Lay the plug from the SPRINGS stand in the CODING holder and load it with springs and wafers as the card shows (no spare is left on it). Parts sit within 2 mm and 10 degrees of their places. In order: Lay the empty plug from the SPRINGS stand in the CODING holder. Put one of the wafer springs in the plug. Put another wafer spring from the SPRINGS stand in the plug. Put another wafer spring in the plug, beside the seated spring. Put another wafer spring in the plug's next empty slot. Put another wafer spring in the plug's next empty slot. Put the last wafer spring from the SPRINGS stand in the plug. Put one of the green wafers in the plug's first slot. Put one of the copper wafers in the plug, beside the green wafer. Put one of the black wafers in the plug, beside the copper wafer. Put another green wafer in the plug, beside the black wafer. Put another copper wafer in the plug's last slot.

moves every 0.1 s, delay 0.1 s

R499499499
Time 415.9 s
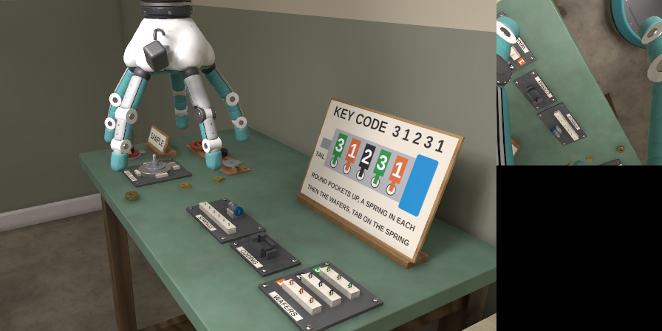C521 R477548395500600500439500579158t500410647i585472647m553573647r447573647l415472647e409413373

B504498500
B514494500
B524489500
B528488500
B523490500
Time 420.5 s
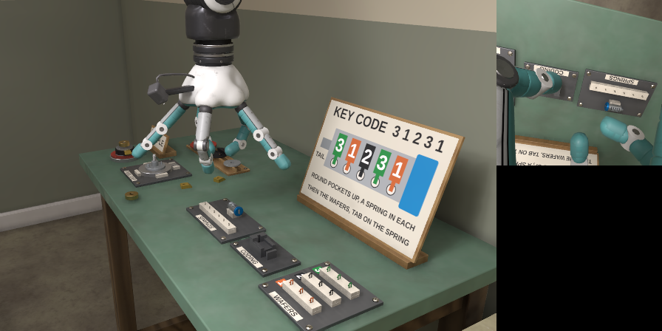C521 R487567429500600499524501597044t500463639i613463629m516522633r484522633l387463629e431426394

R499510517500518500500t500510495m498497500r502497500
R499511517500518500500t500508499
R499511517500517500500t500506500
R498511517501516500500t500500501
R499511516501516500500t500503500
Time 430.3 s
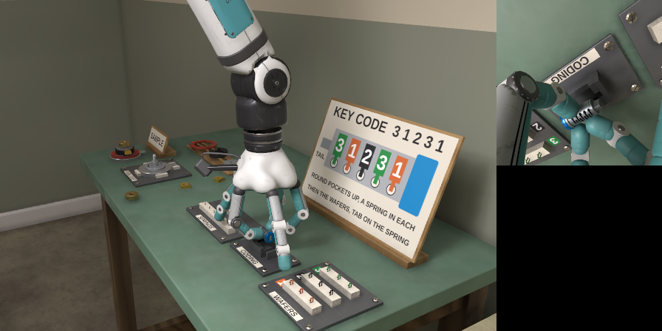C521 R508598423505600495587499550015t500486632i604466636m508512632r491514633l396466636e451453399

R499504499
R500503500
hold
R499500500
R498500499
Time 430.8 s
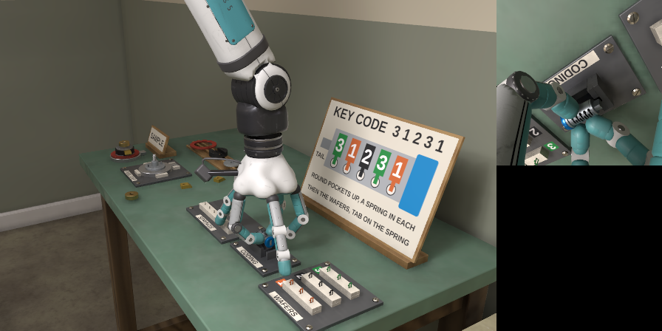C521 R508600423505600495587499550015t500486632i604466636m508512632r491514633l396466636e451455399

R499501499
R500501500
hold
R499501500
hold
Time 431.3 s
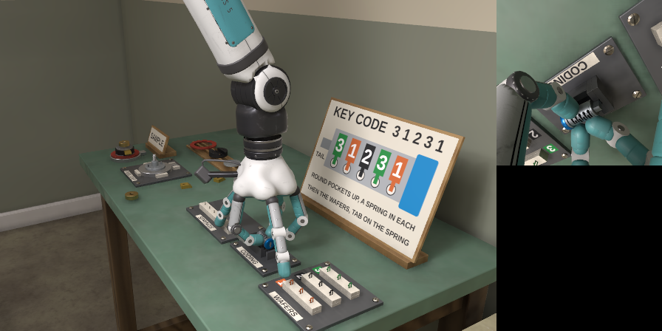C521 R508601423505600495587499550014t500485632i604466636m508512632r491514633l396466636e451455400

R499502499
hold
hold
hold
hold
R499499500
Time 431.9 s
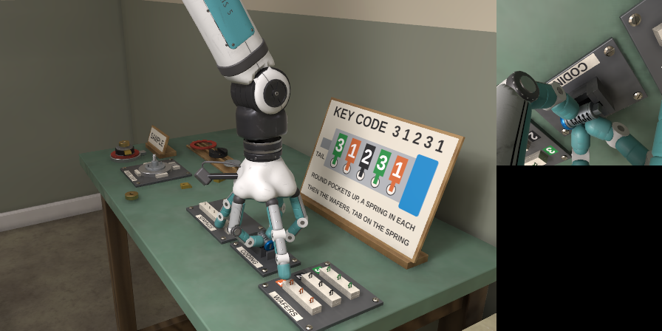C521 R508601423505600495587499550014t500486632i604466636m507512632r491515633l396466636e452456400

hold
hold
R499500500
hold
hold
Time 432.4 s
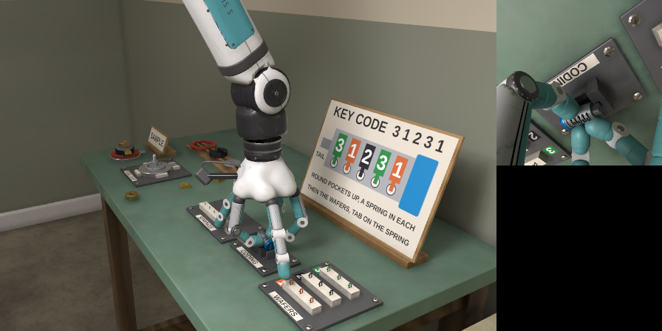C521 R507601423505600495587499550014t500486632i604466636m507512631r491515633l396466636e452456400

R500500499
hold
hold
R499500499
hold
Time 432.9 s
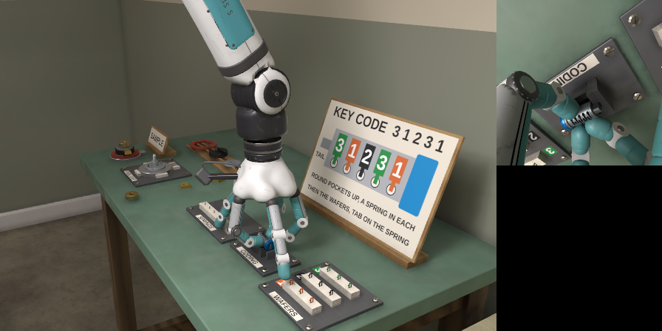C521 R508602423505600495587499550014t500486632i604466636m507512632r491514633l396466636e452456400

Rt500502499i501500499m500498499r500497499l499500499
Rt500501500m500499500r500499500
Rt500499500i500500501m500501500r500501500l500500501
Ri500500501m501501500r499501500l500500501
Rt500499500i499500501l501500501
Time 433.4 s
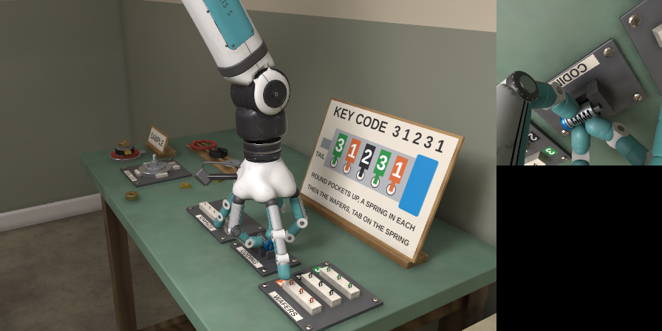C521 R507602423505600495587499550015t500485632i605466636m507513632r491515633l395466636e452456400

Rt500498500m501501500r499501500l499500499
Rt500496500m503503500r498503500l498499498
Rt500494500m504504500r497503499l495498496
Ri512496490
Ri511497491r498501500l495499496
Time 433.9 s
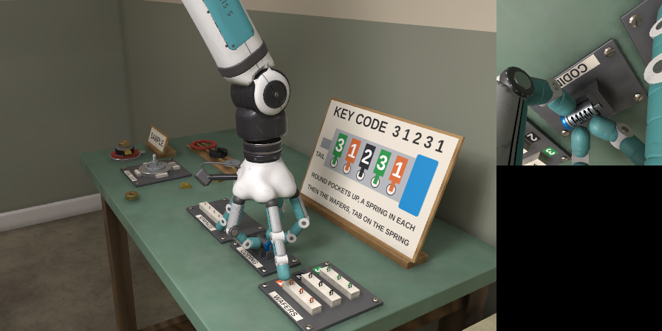C521 R507602423505600495587499550024t500480632i600467640m511516632r489518633l396466637e452456400

Ri511497491l496499497
R499496499501500500500i504499496l496499497
R499494499502500501500i503499497m501501501
R499491499502500502500l496499496
R498489499503499503500
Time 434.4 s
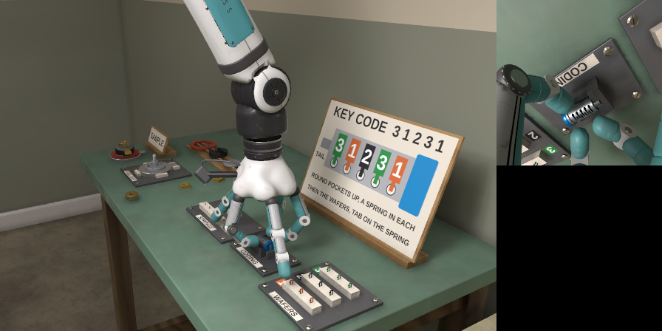C521 R507600423504600496587499550027t500478632i612463630m512517632r488518633l391464633e452455399

R498490499503499503500
R498493499502500502500l497499498
R499496500
Rl496499497
R500499499
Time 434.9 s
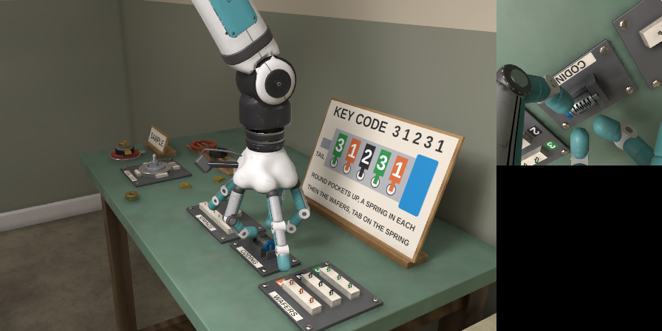C521 R507597423500600499586500550028t500478632i613463629m513518633r488518633l389464631e451452397

hold
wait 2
R499498499501497500500t500503501m498497500r502497500
R499497499501493500500t500506501m497495500r503495500
R499495499500488500500t500507501
R499495500500482500500t500505500m497495500r503495500
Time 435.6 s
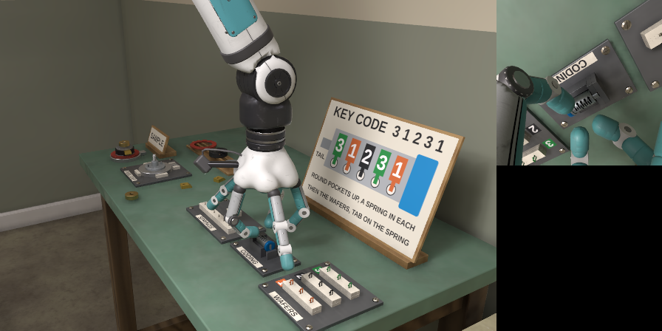C521 R507596423500600500584500555023t500481633i613463629m511516633r489516633l388464630e451452397

R498495502500476500500t500505500m497495500r503495500
R496496504500472500500t500502498m498498498r501498498l500500499
R494496507500468500500t500507496i496502504m496495496r503495496l502500501
R493496509500465500500t500501499i500501500m499499499r501499499l499499499
R490497512500461500500t500504498i497501502m498497498r503497498l499499499
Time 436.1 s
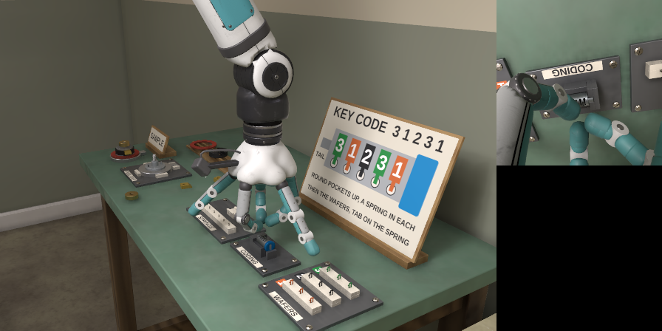C521 R505594425500600500551500586009t500488631i612463630m507510631r492510631l390465632e450450398

R487498515500459500500t500504497i494502505m497496497r504496497l501500500
R486499517500457500500t500498502i502499498m500501502r500500502l497499497
R485499519500456500500m500502502
R484500519500455500500r500502502
R484500519500455500500
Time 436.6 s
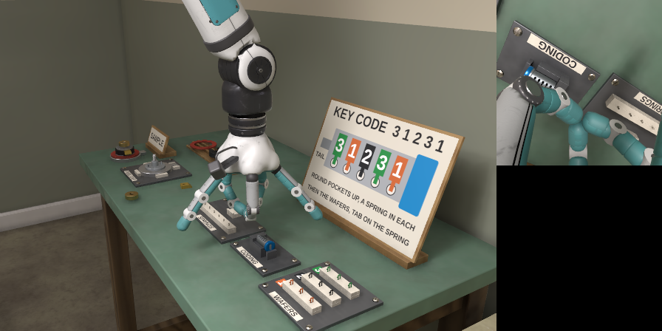C521 R499594434500600500476500597006t500490631i611464631m507508632r493508632l389464631e446449403

R486502517500457500500
R488504515500458500500
R491506511500460500500
R494507507501462500500
R497507503501466500500
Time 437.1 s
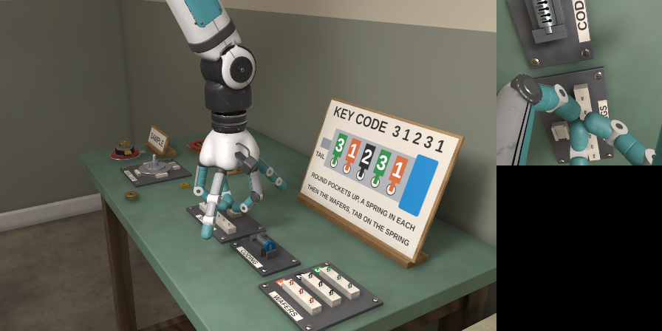C521 R492596443500600499413501550008t500488633i612464629m507509633r493509633l387463629e443450409

R498506501500470500500
R499506499500474500500
R499505499500479500500
R500503499500486500500
R500502499500491500500
